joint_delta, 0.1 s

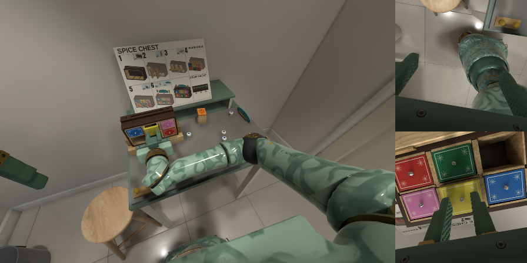R joints 63 7 -93 101 12 -110 126, 527 57 948, 98 8 -21, -9 100 0, 26. L joints 147 69 -109 136 161 -119 106, 307 275 1125, 0 0 -100, 0 -100 0, 110. Torso joints 312. Base. Head -16 48. Camera 152 -21 1346, 64 -18 -74, -27 -96 0

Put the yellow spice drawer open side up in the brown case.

R508498500483499520497500 B500500500 E501500
